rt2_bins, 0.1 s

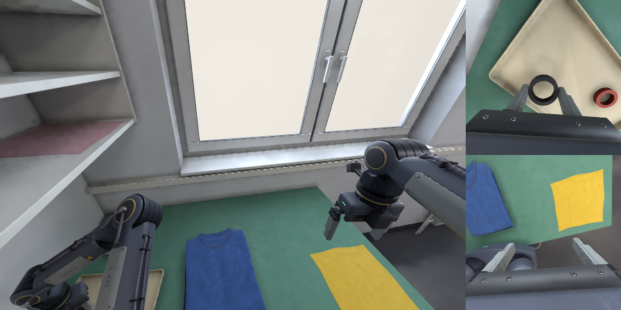R 325 -304 392, 0 0 -100, 0 -100 0, 110. L 277 503 45, 0 0 -100, 65 -76 0, 55. Base. Camera 63 0 770, 87 -1 -49, -1 -100 0

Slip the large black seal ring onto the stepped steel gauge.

0 128 128 128 128 128 128 0 140 131 139 128 128 138 133 128 128 128
